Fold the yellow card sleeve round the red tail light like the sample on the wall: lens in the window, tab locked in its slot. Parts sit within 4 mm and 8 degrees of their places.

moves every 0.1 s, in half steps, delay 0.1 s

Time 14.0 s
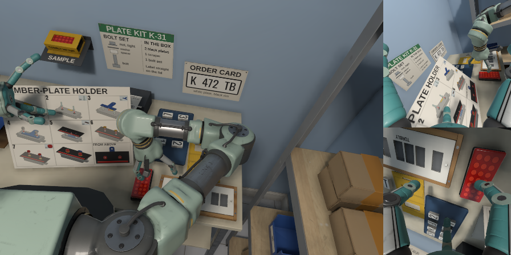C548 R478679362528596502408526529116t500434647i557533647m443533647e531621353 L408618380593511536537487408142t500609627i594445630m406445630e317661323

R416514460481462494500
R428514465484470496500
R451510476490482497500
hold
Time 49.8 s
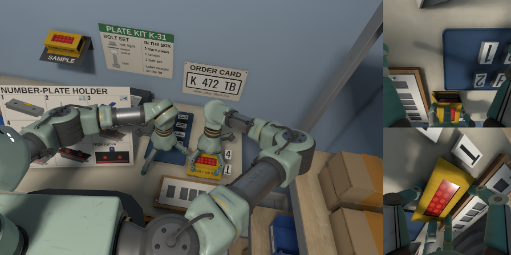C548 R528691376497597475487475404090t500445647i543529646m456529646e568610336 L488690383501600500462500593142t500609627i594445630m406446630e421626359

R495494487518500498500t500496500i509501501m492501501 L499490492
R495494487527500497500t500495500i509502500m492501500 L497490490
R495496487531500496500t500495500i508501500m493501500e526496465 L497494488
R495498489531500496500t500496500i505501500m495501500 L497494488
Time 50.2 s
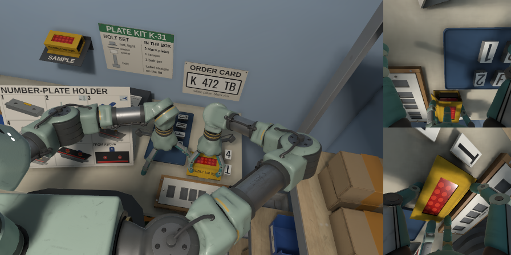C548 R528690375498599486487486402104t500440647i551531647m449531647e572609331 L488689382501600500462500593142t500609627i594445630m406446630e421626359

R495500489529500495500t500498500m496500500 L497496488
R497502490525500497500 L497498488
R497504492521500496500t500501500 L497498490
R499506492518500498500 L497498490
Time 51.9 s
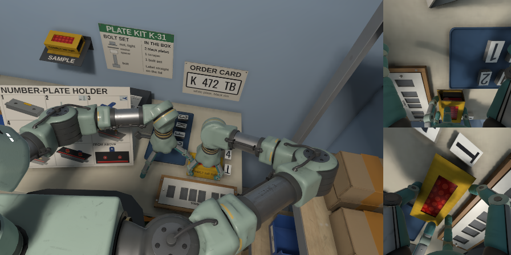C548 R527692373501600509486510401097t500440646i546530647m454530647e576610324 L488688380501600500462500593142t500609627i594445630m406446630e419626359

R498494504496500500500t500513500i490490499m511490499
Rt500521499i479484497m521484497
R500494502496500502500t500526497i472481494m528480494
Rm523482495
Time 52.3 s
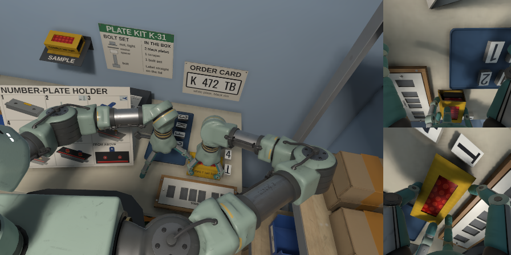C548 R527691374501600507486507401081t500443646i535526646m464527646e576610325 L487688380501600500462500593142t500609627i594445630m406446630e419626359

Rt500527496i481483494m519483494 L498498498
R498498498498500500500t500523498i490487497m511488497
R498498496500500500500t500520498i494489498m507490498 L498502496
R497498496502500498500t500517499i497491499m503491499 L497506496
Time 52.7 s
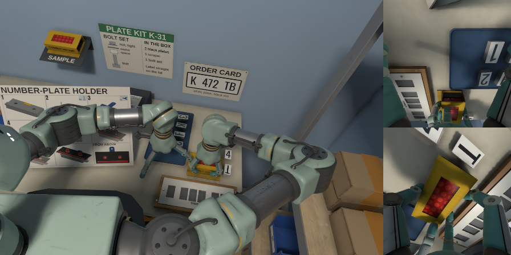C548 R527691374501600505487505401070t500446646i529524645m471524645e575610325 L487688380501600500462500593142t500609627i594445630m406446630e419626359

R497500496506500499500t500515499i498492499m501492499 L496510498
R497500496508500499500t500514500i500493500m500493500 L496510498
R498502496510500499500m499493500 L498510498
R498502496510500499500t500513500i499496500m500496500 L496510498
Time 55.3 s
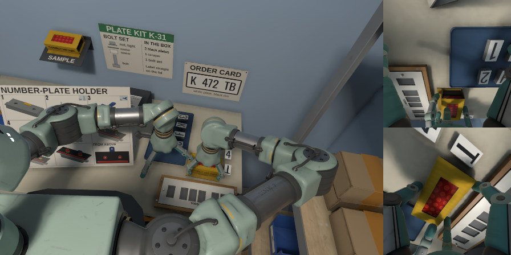C548 R527691374502600509487509401110t500437647i555531647m446531647e576610324 L488687379501600500462500593142t500609627i594445630m404445629e420625359

R498464498t500497500 L482466500
R498450496 L472454497502500498500
R495430489504500498500 L462438479511500491500
R490414481508500497500 L454426460518500482500
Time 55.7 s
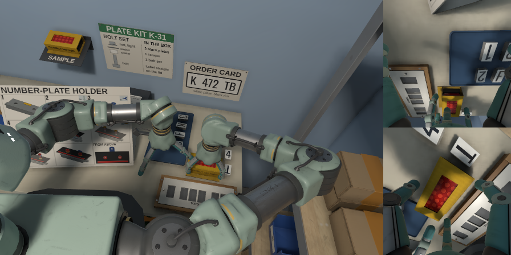C548 R527685373502600509487509401119t500433647i558534647m442534647e577607323 L485682379501600501462500593142t500609627i594445630m404445629e414622362

R486402462517500496500 L452418444525500475500
R484404450523500493500 L453420438527500473500
R484420448523500493500 L461432441525500475500e430480512
R487440458517500494500 L470448452521500480500
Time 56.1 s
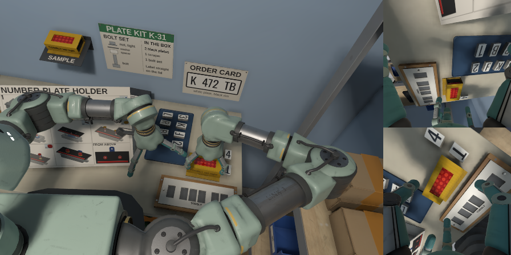C548 R525670368505598520487520403119t500433647i558534647m442534647e581602316 L478669371515598516461491592142t500609627i594445630m404445629e398619365

R493466477508500497500 L483470472
hold
R498494498 L496496498
hold
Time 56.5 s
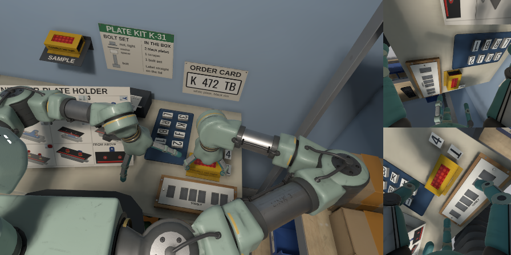C548 R524664364506597525488526404119t500433647i558534647m442534647e581600315 L475664367522595523460487591142t500609627i594445630m404445629e394617366

hold
hold
hold
hold
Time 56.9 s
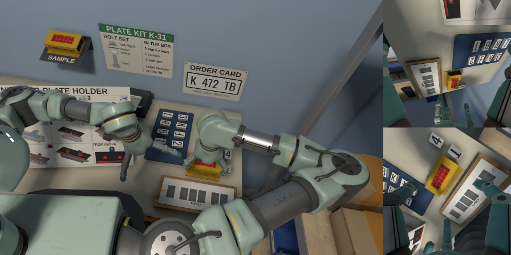C548 R524664364506597525488526404119t500433647i558534647m442534647e581600315 L475664367521595523461487591142t500609627i594445630m404445629e394617366

hold
hold
hold
hold
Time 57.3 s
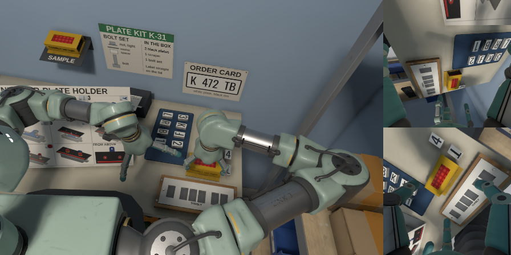C548 R525664364506597525488526404119t500433647i558534647m442534647e581600315 L475664367521595523461487591142t500609627i594445630m404445629e394617366

hold
hold
hold
hold
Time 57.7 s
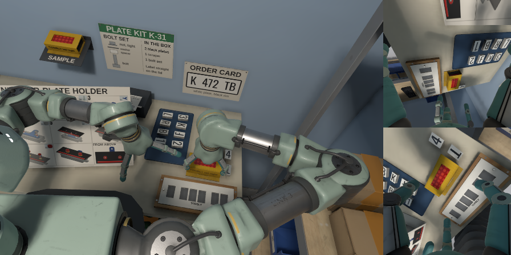C548 R524664364506597525488526404119t500433647i558534647m442534647e581600315 L475664367521595523461487591142t500609627i594445630m404445629e394617366

done
